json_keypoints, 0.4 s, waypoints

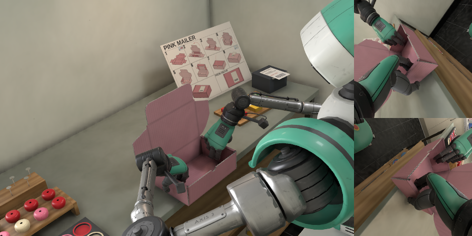R 488 -109 34, 39 -23 -89, -5 96 -27, 5, tips 15 35 124, 23 57 124, 7 54 125, -10 43 56, -22 42 51. L 492 113 42, 36 -2 -93, 5 100 0, 29, tips 16 -27 123, 24 -72 125, 6 -70 125, -10 -40 63, -22 -39 57. Base. Camera -194 723 808, 62 -60 -50, -73 -68 -9
{"right": {"points": [440.7, -81.7, 140.4, 488.6, -121.2, 37.0, 487.4, -97.0, 30.2], "thumb": [14.6, 35.3, 123.9], "index": [23.1, 56.8, 124.2], "middle": [6.5, 54.2, 124.9], "ring": [-9.8, 43.0, 55.9], "little": [-22.3, 41.5, 50.9]}, "left": {"points": [448.4, 115.8, 153.3, 493.4, 137.8, 41.6, 490.8, 89.1, 41.5], "thumb": [16.0, -27.2, 123.1], "index": [23.8, -72.3, 125.2], "middle": [6.3, -69.6, 125.3], "ring": [-9.8, -40.2, 63.4], "little": [-21.7, -39.1, 57.3]}, "base": [0.0, 0.0, 0.000]}

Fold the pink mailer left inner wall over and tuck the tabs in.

{"right": {"points": [440.8, -82.0, 137.4, 488.1, -120.0, 33.4, 487.1, -100.3, 27.7], "thumb": [14.5, 59.1, 114.0], "index": [22.6, 50.6, 122.1], "middle": [5.3, 45.8, 121.9], "ring": [-9.9, 43.0, 56.0], "little": [-22.0, 41.5, 50.9]}, "left": {"points": [449.9, 120.8, 154.3, 493.6, 126.5, 42.0, 492.0, 101.6, 42.8], "thumb": [16.0, -35.0, 121.5], "index": [22.9, -64.9, 123.9], "middle": [6.0, -60.2, 123.2], "ring": [-9.8, -41.2, 62.1], "little": [-21.1, -39.6, 56.7]}, "base": [-0.1, 0.0, 0.000]}
